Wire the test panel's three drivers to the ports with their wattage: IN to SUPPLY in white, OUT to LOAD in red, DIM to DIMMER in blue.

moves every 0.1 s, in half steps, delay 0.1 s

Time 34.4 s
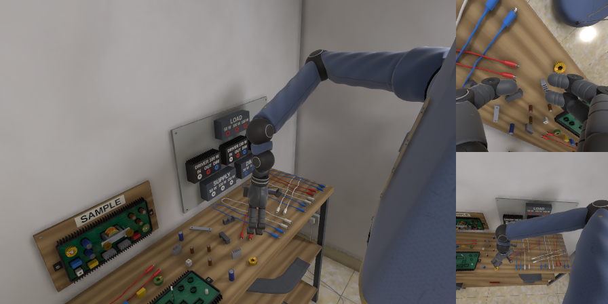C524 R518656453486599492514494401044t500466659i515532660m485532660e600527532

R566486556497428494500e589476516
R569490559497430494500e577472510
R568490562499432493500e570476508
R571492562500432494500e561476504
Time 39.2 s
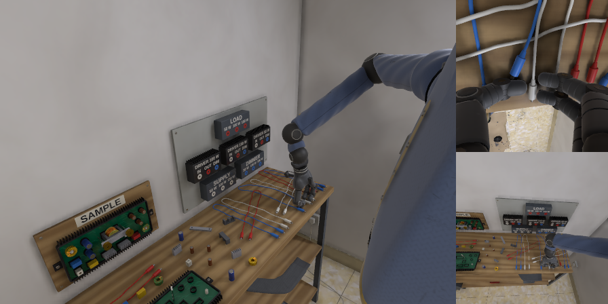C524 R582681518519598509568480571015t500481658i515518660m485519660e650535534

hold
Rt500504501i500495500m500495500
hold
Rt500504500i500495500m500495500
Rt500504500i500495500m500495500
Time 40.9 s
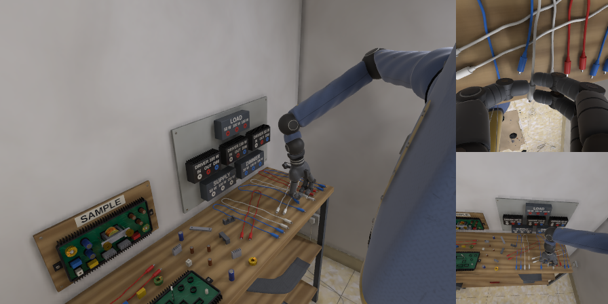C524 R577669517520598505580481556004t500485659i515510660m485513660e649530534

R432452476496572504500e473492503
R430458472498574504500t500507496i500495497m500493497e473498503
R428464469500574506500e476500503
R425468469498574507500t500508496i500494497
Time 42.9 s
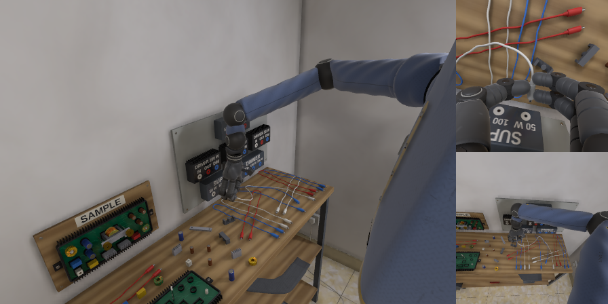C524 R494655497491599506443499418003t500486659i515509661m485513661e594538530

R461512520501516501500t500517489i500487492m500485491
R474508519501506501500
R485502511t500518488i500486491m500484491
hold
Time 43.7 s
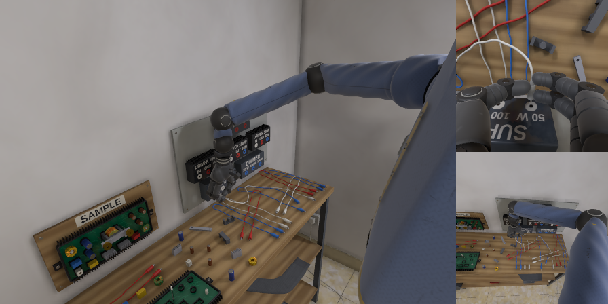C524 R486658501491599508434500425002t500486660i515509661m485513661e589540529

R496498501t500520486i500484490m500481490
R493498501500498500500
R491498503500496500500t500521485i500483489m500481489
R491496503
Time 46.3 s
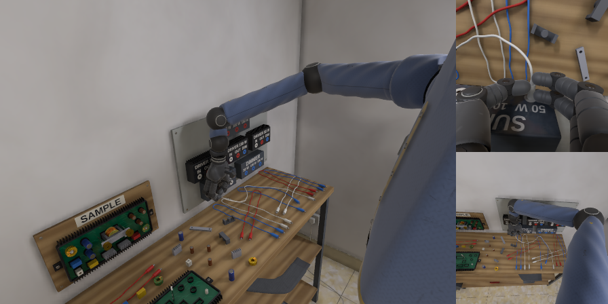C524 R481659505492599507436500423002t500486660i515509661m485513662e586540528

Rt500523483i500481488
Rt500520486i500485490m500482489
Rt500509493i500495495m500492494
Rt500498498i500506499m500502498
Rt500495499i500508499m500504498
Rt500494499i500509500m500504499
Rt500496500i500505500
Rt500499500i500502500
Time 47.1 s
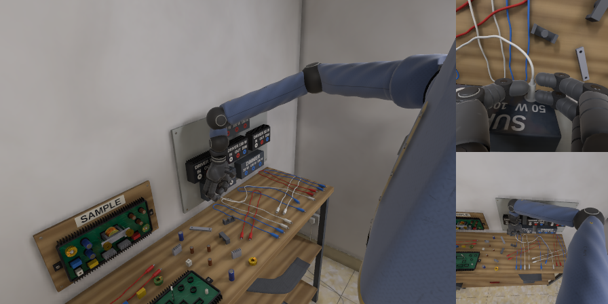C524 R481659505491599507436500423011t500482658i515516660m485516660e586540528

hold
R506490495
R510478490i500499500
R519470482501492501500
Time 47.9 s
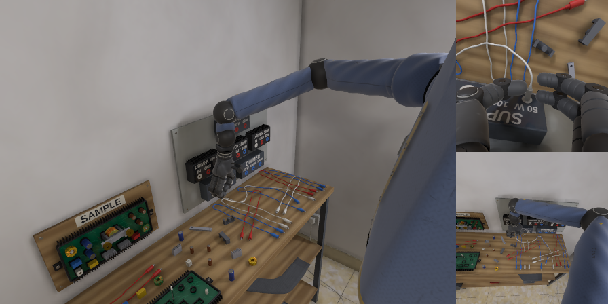C524 R488652500489599505452499412013t500481658i515517660m485517660e593536530

R551480464494428500500e546482512
R552484465494424497500e545486510
R554488464494422497500e541488509
R552490465494422497500e528486507
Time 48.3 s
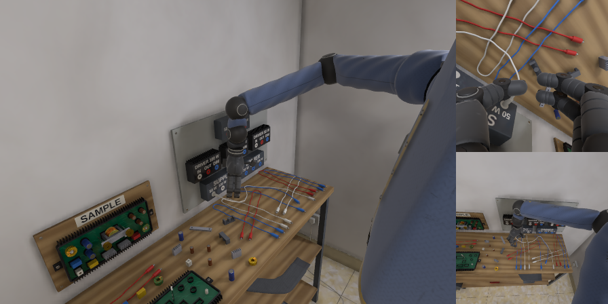C524 R499648492490599496505496400013t500481658i515517660m485517660e603532532

R555492465495422494500e521490505
R552490468495422494500e513486502
R552496465495422494500e506486503
R551498467497422494500
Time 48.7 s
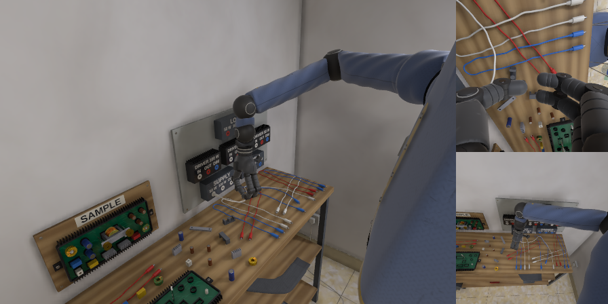C524 R512647484498599487565492424013t500481658i515517660m485517660e608527533

R554504467499420493500
R552500468499422493500
R554506467497422491500e476484495
R552508468500424492500
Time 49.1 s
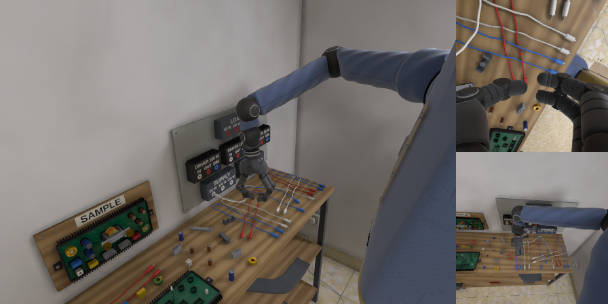C524 R523648478508599488593488466013t500481658i515517660m485517660e606526533

R551510469502424493500e465472492
R552516468502424493500e457462488
R549516471502426493500e455472487
R548520472505428493500
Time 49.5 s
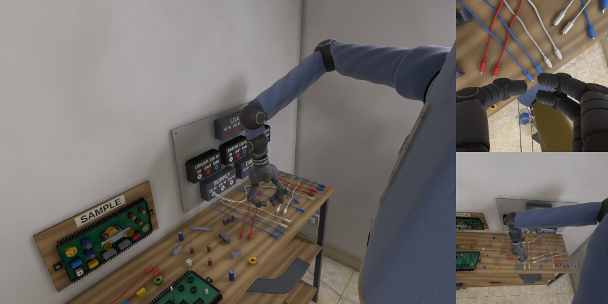C524 R536652472518598497594484529013t500481658i515517660m485517660e596518531

R543524473503434494500
R535526476502446496500
R529524481503456497500
R520520484503466497500
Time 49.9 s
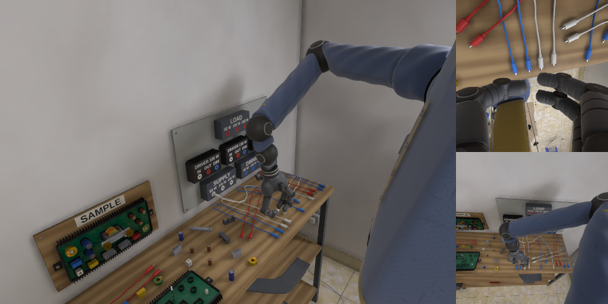C524 R543657468520598506576481562013t500481658i515517660m485517660e591520529

R513516488503478497500
R507508490501488499500
hold
R500498497
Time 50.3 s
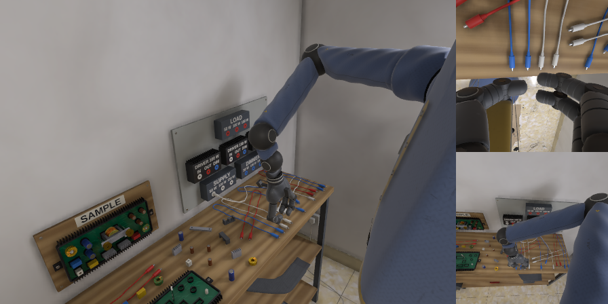C524 R546660466520597511565479573013t500481658i515517660m485517660e587523528

hold
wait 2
R505508493t500498500i500502500m500501500
R510520490
R516532488e500524500
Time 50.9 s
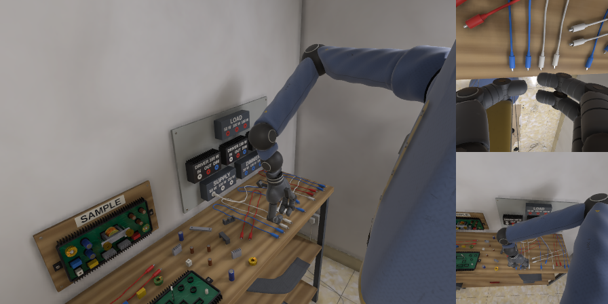C524 R546661466520598510565479573014t500481658i515517660m485517660e587523528

R519540485500502500500m500501500e499528501
R520548484
R518552484500502500500
R513552488
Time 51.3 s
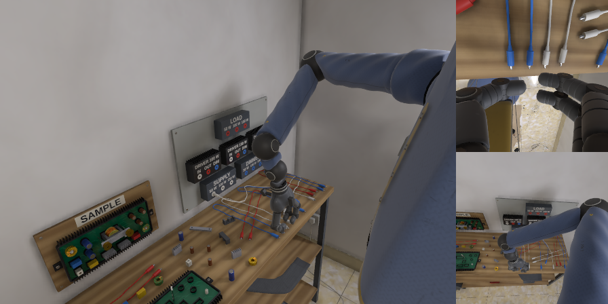C524 R550672463520597510566479572017t500480658i515518660m485519660e585532528

R506540495
R504530496
R500518497
R494508503
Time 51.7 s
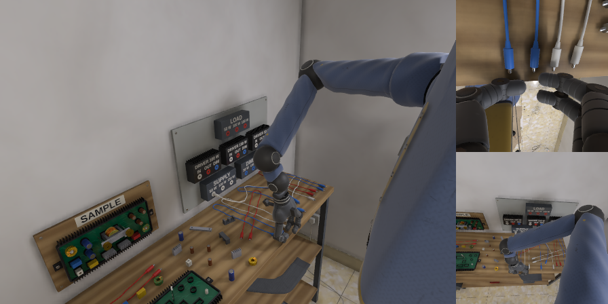C524 R551680462520597510566479572017t500479658i515519660m485519660e584537527

R487500509
R485498514
R485498514
R485498514t500500501
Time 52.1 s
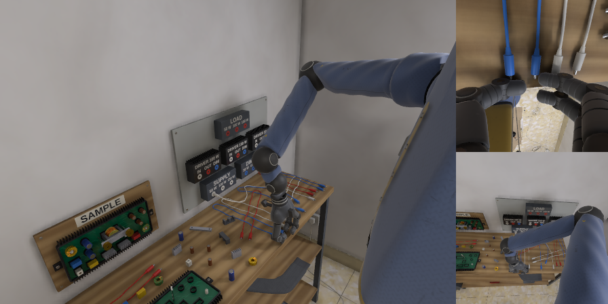C524 R549681464520597510566479572016t500480658i515519660m485519660e585538527

R484498512
R485498511
R485498511e500496500
R484498512e499490501
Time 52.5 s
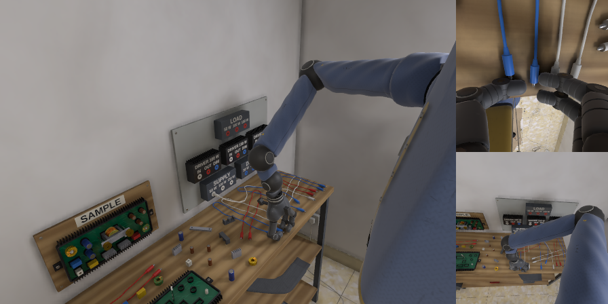C524 R546681467520598510566479572016t500480658i515519660m485519660e585537527

R484498512
R484498512
R485498511t500499501
R491500505
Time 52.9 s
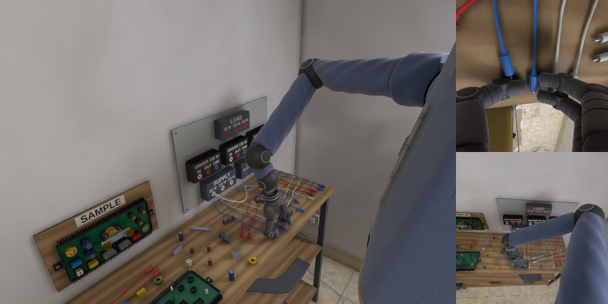C524 R543681470520597510566479572016t500480659i515519660m485519660e584536527

hold
hold
R496500501t500498501
R493498504
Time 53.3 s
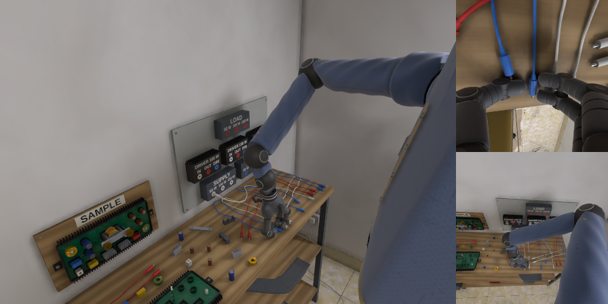C524 R541681471520598510566479572016t500480659i515519660m485519660e584536527

R491498505
R491500505
hold
hold
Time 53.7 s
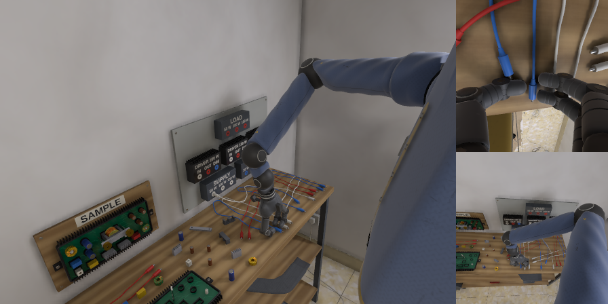C524 R540681473520598510566479572016t500480658i515519660m485519660e584535527

hold
Rt500504500i500495500m500495500
Rt500505500
Rm500495500
R501500499t500504500i500495500m500498500
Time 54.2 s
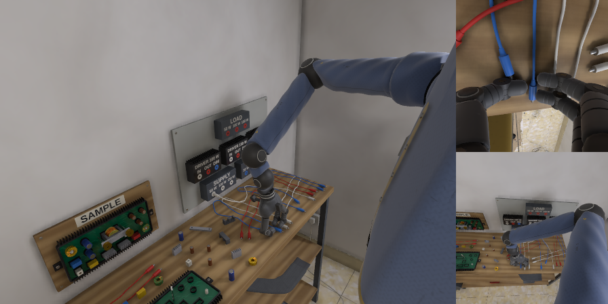C524 R540681473520598510566479572010t500483658i515515660m485516660e584535527

Rt500503500i500495500m500501500
R500500497t500499500
Ri500495500
Rt500502499i500498499m500496499
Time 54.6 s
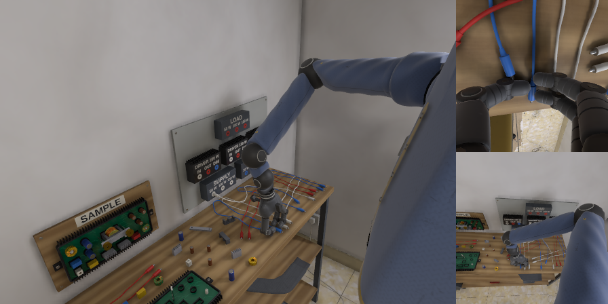C524 R540681473520598510566479572005t500486658i515510660m485515660e584535527

R500492497
R501482499
R500466503500506500500t500503499
R501454507500514500500t500504498i500498498m500496498
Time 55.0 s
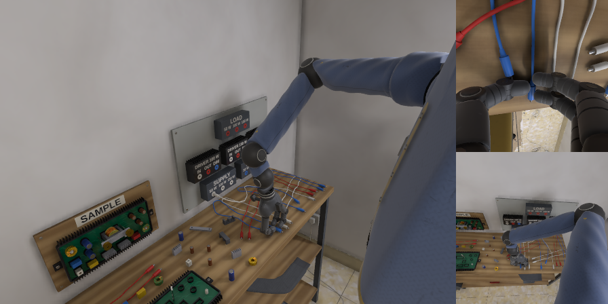C524 R540680473520597510566479572004t500486658i515510660m485514660e584535527

R504446519499526501500i500497498
R504444531497542503500t500505498
R506444541497556503500i500496498m500495497e578470523
R508448553497566503500t500506497e587474520
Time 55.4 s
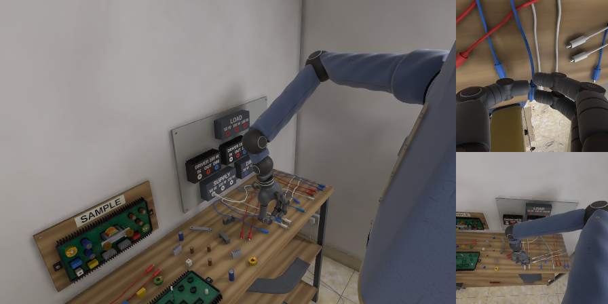C524 R540669478520598505580481557004t500486658i515510660m485514660e593528530

R508452561497572506500m500494497
R510458564497574506500t500507496i500495497
R513462567500574506500m500493497
R513468567500574506500t500508496i500494497e596498506
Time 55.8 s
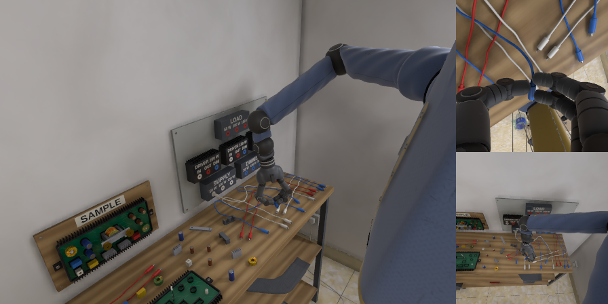C524 R542659490516598493598484510003t500486659i515510660m485514660e614524534

R512474568500574506500t500508495m500492496e590498503
R512478568500574506500t500509495i500493496e588502501
R513482570503576506500m500491496e585510498
R513482570503576506500e579512495
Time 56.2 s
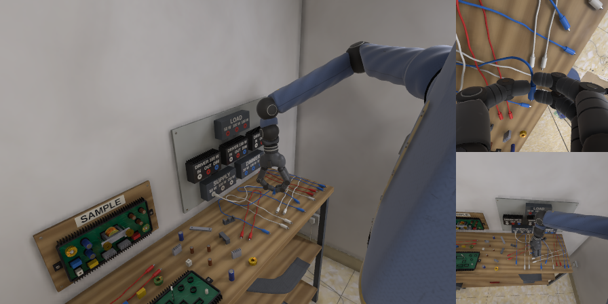C524 R544654506507599486589488456003t500486659i515510660m485514661e634523535

R510486570504576504500t500510494i500492496m500490495e571508497
R510490570504574504500
R506494568504574504500t500511493i500491495m500489494
R505494567507576505500
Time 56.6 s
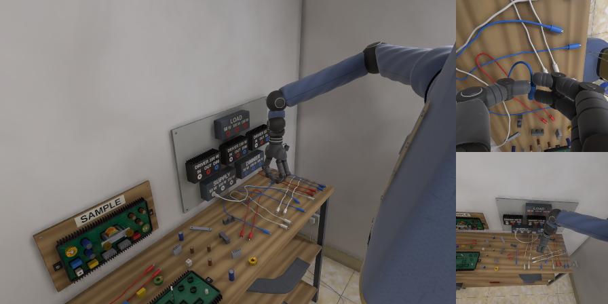C524 R546652521496599487551491414003t500486659i515509660m485514661e649525534

R500496565507576505500t500512492i500491494m500488494
R498500565506578503500e517506498
R495506562506576500500
R486506562506576500500t500514492i500490494
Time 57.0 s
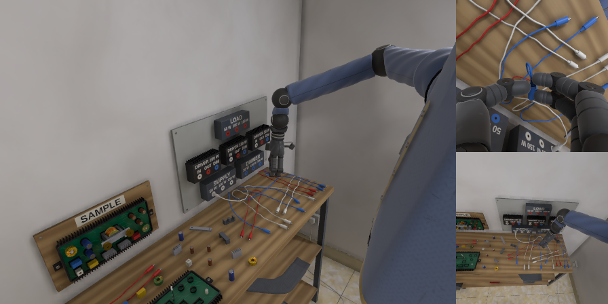C524 R547652537489599495496495400003t500486659i515509660m485514661e656527533

R482510557506572500500t500514491i500489493m500487493
R478512550506564500500e464512506
R474512543507548499500t500515491i500488493m500486493e459510506
R469510537504530499500e453510505
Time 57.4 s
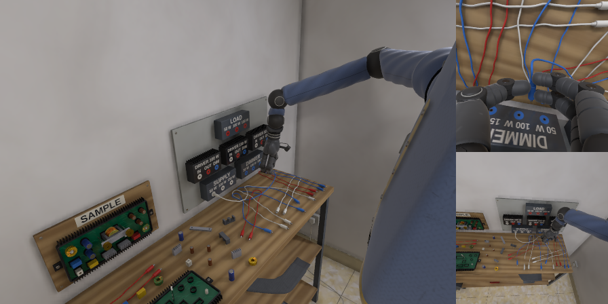C524 R543655550490599504445498416003t500487659i515509660m485514661e651529534

R472510529503516500500t500516489i500487492m500485492e460508504
R477508519
R487504512t500517488i500486491m500484491
Rt500517489i500487492m500484492
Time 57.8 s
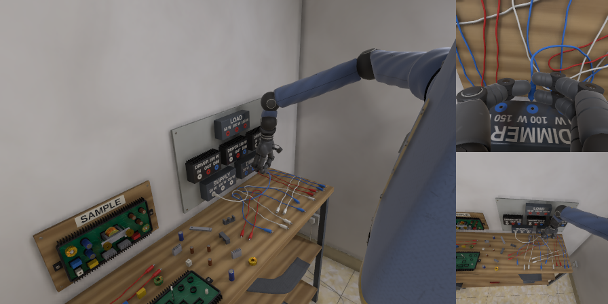C524 R537658558491599507433500425002t500487659i515509661m485514661e643531535

hold
hold
R499496496
hold
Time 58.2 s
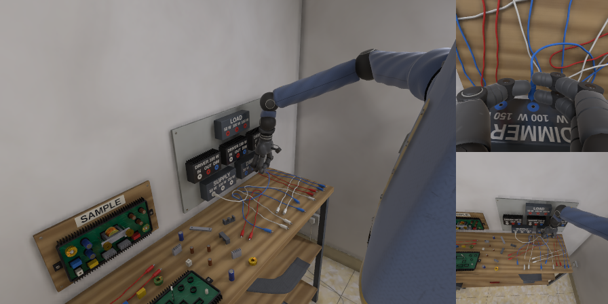C524 R536658558491599508434500425002t500487660i515509661m485514661e642531535

R497496497
R499496496
hold
hold
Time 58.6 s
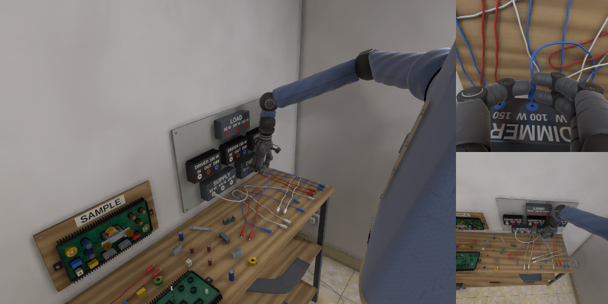C524 R536658558491599508434500425002t500487660i515509661m485514661e642531535

hold
R499496499
R496496501503500503500
R494498500504502504500
R494498500504502504500
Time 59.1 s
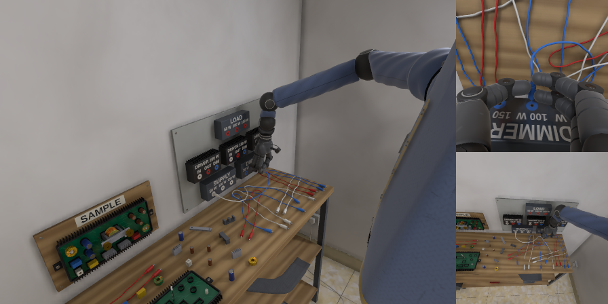C524 R535658559490599509434500425002t500487660i515509661m485514661e642531535

R494496500504500504500
R494496500504500504500
R493496501
R493496504501500501500
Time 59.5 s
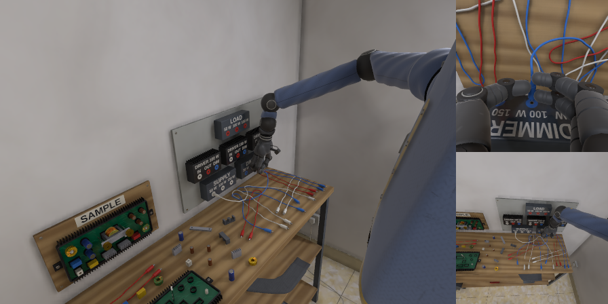C524 R534658559487599511433500426002t500487660i515509661m485514661e644531535

R493496504
R493496504
R493496504
R490496507t500519487i500485490m500482490
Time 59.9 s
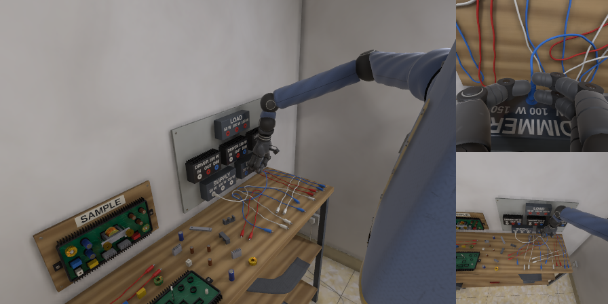C524 R533658560487598512433500426002t500487660i515509661m485514661e643532535

R488496508t500521485i500484490m500480489
R488496508t500523483i500482488m500478487
R487496509
R485496511
